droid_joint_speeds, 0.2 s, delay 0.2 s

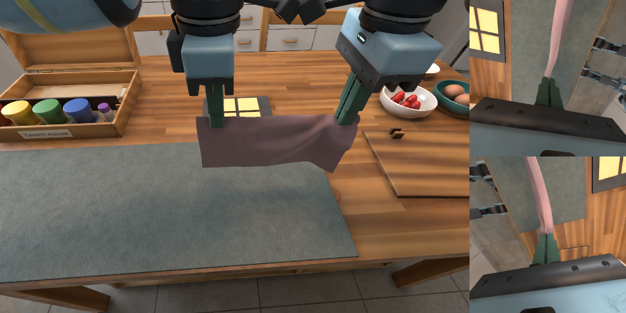R joints 141 37 -82 104 107 -104 -23, 489 -163 202, 0 0 -100, 100 5 0, 2. L joints 141 16 -81 93 106 -102 -8, 483 26 202, 0 0 -100, -100 -4 0, 2. Torso joints 262. Base. Head 0 50. Camera 234 0 408, 64 0 -77, 0 -100 0

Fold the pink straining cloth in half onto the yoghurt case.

[0.00, -0.12, -0.01, -0.14, -0.10, 0.03, 0.02, 1.00, -0.01, 0.06, 0.01, -0.09, -0.12, 0.00, -0.24, 1.00, 0.000, 0.000, 0.000, 0.00, 0.00, 0.00]
